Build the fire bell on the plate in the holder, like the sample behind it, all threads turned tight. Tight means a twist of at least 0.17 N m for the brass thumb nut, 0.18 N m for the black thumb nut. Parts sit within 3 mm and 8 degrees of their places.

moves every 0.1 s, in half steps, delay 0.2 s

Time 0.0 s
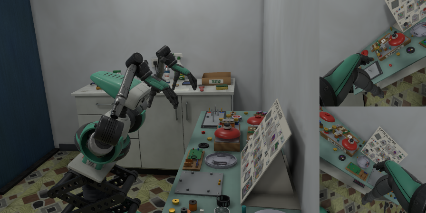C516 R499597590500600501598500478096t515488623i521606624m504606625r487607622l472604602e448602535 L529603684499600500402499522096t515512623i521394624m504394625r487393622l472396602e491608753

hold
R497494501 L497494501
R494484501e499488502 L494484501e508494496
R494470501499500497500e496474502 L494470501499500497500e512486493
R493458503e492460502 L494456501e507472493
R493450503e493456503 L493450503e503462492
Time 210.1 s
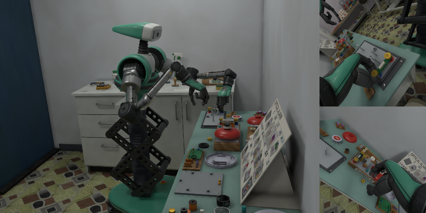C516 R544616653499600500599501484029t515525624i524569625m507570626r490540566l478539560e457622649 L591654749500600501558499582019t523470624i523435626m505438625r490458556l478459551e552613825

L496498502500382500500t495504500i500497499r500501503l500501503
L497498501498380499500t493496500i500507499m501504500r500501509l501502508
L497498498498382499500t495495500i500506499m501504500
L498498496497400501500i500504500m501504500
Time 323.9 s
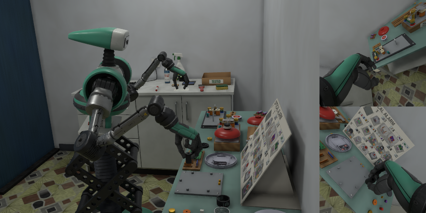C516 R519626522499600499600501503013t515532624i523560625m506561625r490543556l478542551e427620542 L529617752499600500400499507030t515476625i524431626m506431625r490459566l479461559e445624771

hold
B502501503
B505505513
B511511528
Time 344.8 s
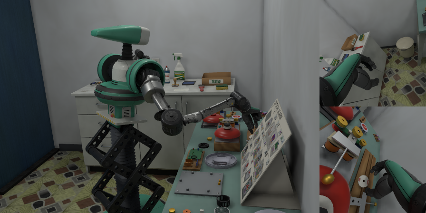C516 R609649635529595490546495589049t515514624i524579625m506579625r490540566l479539560e508619595 L489617827499600500410499456030t515476625i524431626m506431625r490459566l479461559e407624802

R498474503
R494448508502502501500
R478434529506510506500
R462436554508520513500e504484491
R451438571511526517500e506484492
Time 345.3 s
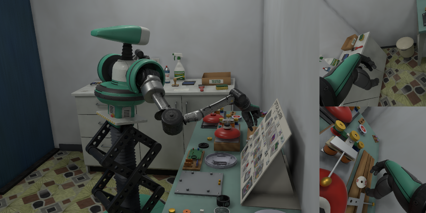C516 R608644636529595491546495588049t515514624i524579625m506579625r490540566l479539560e508618595 L489617827499600500410499456030t515476625i524431626m506431625r490459566l479461559e407624802

R449440574512526518500e511484495
R446444574512526518500
R446446574511528517500
R446446574509528518500
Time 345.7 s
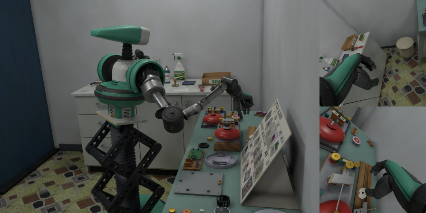C516 R599631649518598493560494579049t515514624i524579625m506579625r490540566l479539560e510615593 L489617827499600500410499456030t515476625i524431626m506431625r490459566l479461559e407624802

R450446572508528517500
R456454562506524516500
R465464549506518513500
R480480527504510508500
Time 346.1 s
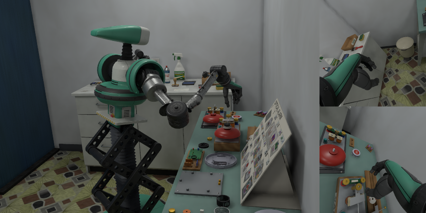C516 R586619666505600497577498564049t515514624i524579625m506579625r490540566l479539560e518607593 L489617827499600500410499456030t515476625i524431626m506431625r490459566l479461559e407624802

hold
R500500500502500501500
hold
B500500499
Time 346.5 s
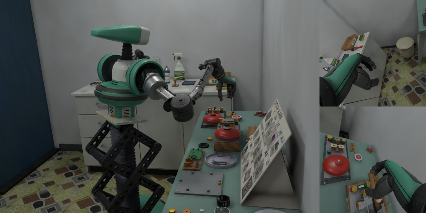C516 R583616670500600499581501559049t515514624i524579625m506579625r490540566l479539560e520603593 L489617827499600500410499456030t515476625i524431626m506431625r490459566l479461559e407624802

B498497493
B495493480
B492487464
B489483449
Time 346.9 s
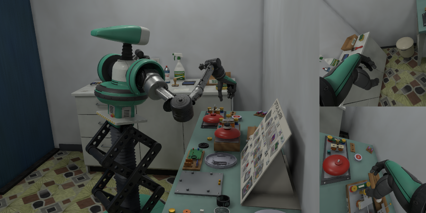C516 R582616669500600499582501558049t515514624i524579625m506579625r490540566l479539560e517603590 L490617826499600500409499458030t515476625i524431626m506431625r490459566l479461559e409624801

B486479438
B483476430
B482474425
B481474422
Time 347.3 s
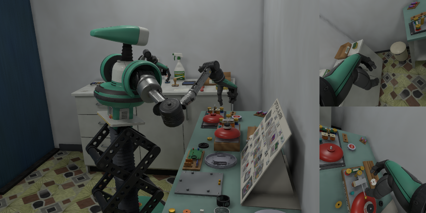C516 R577616639500600499589501545049t515514624i524579625m506579625r490540566l479539560e499603570 L509617808499600500404499472030t515476625i524431626m506431625r490459566l479461559e427624796

B481475423
B483476428
B485479437
B488482448
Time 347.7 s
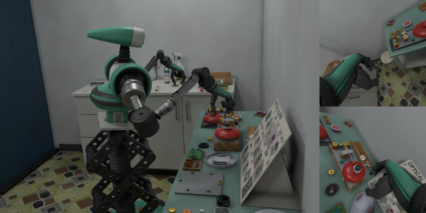C516 R560616598500600500597501525049t515514624i524579625m506579625r490540566l479539560e469603548 L531617778499600500400499493030t515476625i524431626m506431625r490459566l479461559e448624784

B491487461
B495492476
B498496489
B500495489
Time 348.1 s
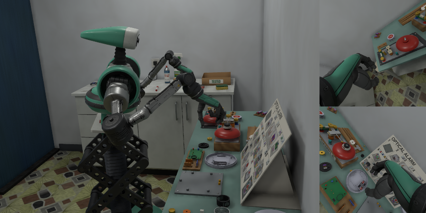C516 R545616575500600500599500511049t515514624i524579625m506579625r490540566l479539560e452604539 L541616757499600501400499507030t515476625i524431626m506431625r490459566l479461559e458624776

B500490477
B499484461
B498478448
B498473437
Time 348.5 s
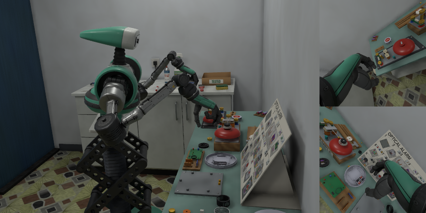C516 R542616570499600499600501508049t515514624i524579625m506579625r490540566l479539560e448603537 L545617753499600500401499510030t515476625i524431626m506431625r490459566l479461559e461624774

B498469428
B497468424
B497468423
B497469425
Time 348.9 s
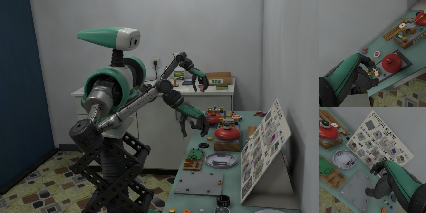C516 R524616542499600499600501491049t515514624i524579625m506579625r490540566l479539560e425603526 L557617721499600500404499527030t515476625i524431626m506431625r490459566l479461559e479624757

B497471430
B498475438
B499480450
B499485464
